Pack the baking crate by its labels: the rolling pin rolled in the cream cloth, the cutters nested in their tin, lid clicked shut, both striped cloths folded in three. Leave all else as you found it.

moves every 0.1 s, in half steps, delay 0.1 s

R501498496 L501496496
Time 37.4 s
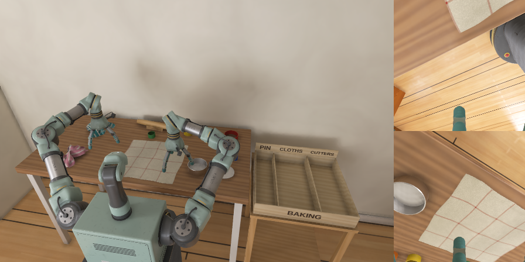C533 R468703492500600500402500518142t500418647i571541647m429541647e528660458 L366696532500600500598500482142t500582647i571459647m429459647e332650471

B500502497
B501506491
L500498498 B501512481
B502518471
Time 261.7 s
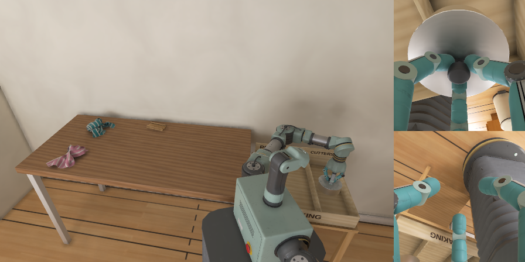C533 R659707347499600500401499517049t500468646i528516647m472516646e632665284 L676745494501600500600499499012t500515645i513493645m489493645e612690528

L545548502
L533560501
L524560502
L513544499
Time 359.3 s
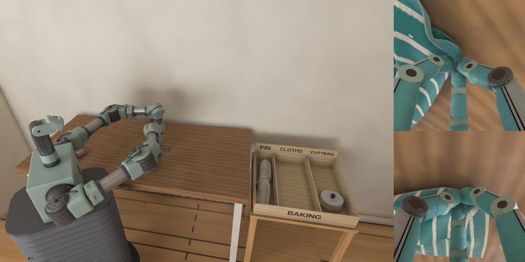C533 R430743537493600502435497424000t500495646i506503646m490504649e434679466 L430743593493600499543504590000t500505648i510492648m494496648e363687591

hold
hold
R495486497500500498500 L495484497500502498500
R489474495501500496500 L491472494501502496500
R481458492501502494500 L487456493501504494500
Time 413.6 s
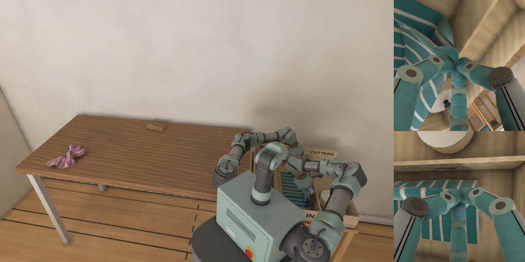C533 R645756489553585509442543431000t500494647i506504648m490504646e644672429 L658756550553585500552467578000t500505648i509492648m494496648e558707535

R455516506499500506500 L455516506501502506500
R456520504501500506500 L455518506501500506500
R458524504501500506500 L458522504501500506500
R460526503501500506500 L460526505501500506500
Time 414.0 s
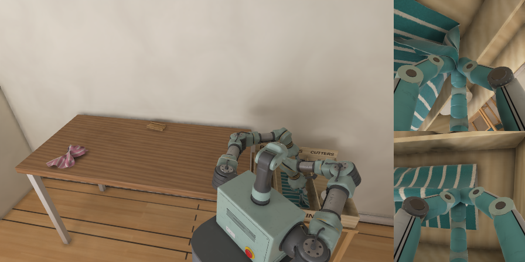C533 R637760490549587509441541430000t500494647i506504648m490504646e642675432 L650760552550587500554469578000t500505648i509492648m494496648e552708537

R464528504499500506500 L464528504501500506500
R470522503 L470524503
R477516501 L477516503
R488508499
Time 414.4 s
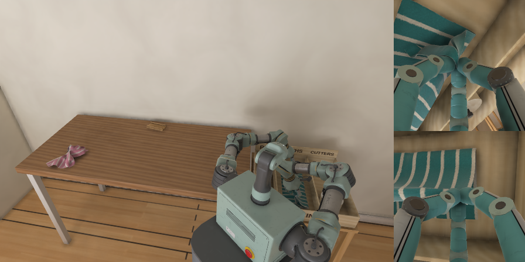C533 R631765491547588508440538430000t500494647i506504648m490504646e639679435 L644765553547588500555471578000t500505648i509491648m494496648e548709538

hold
hold
L499496498
hold
hold
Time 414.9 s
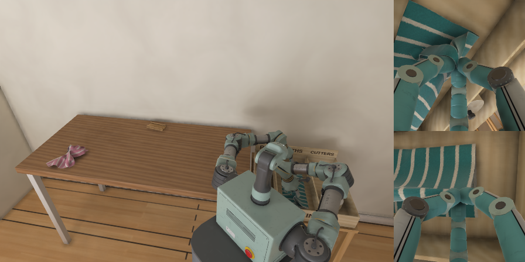C533 R631766492547588508440538430000t500494647i506504648m490504646e638680436 L643766553547588500555471578000t500505648i509492648m494496648e546710538

R505490495 L505490497
R512484494501500496500 L512484494501500496500
R520474492501500494500 L522474493499500494500
R527470490502500490500 L527470492500500490500
R531466489502500490500 L531466491500500490500
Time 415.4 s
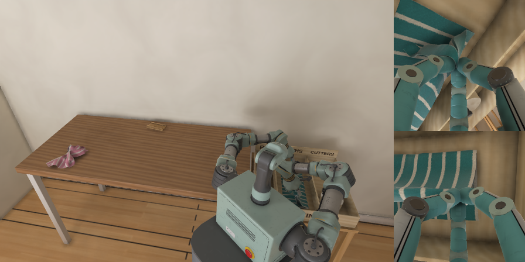C533 R633763491549587508441540430000t500494647i506504648m490504646e639678435 L645763552549587500554470578000t500505648i509492648m494496648e547710538

R531466489503500488500 L531466491501500488500
R531466491501502488500 L533464491501500488500
R531468491501502488500 L533464491501500488500
R531468491500500490500 L533468491500500490500
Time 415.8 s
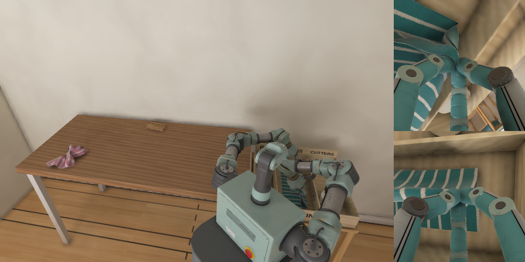C533 R639758490554583509443545431000t500494647i506504648m490504646e640674433 L651758551555584500552466578000t500505648i509492648m494496648e549709537

R534474487502500490500 L533472489500500490500
R538480486503500488500 L538482488501500488500
R542490487503500488500 L540488489501500488500
R544494488501500488500 L542494489499500487500
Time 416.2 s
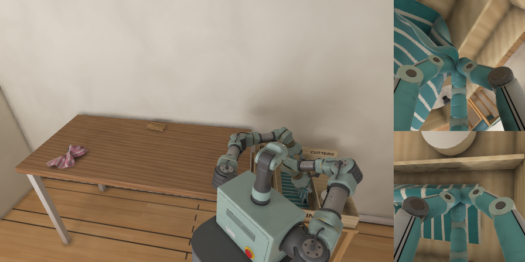C533 R645754489559580510446549432000t500494647i506504648m490504646e641670431 L657754550560580500550463578000t500505648i509492647m494496648e552709536

R544496488501500488500 L544496490499500487500
R544496488501500488500 L544496490501500488500
R542496487503500488500 L544496488501500488500
R544496488503500488500 L544496488501500488500
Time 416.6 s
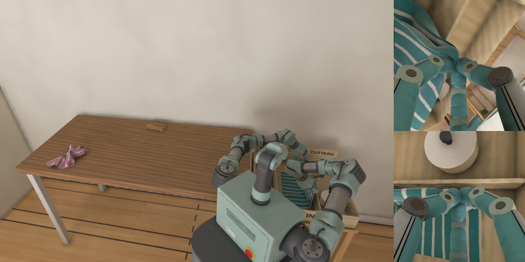C533 R653754487565575511450553432000t500494647i506504648m490504646e642669430 L665754549565576499547460578000t500505648i509492647m494496648e557711534

R542496487503500488500 L544496488501500488500
R544498488503500488500 L542498489501500488500
R542502487502500490500 L542502489501500488500
R540510489502500492500 L537510490
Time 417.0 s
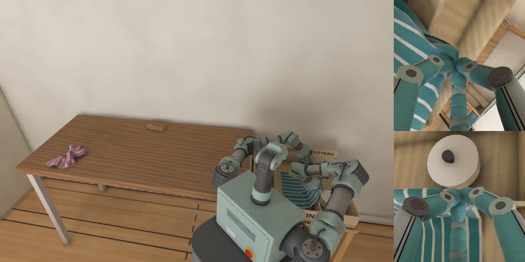C533 R659753486569571512453557433000t500494647i506504648m490504646e644669428 L672753548570572499545457578000t500505648i509492647m494496648e562713532

R536520488499500494500 L536518488499500494500
R535524490501500494500 L535522490501498494500
R533528489501500494500 L533526489501498494500
R524530493 L524530493
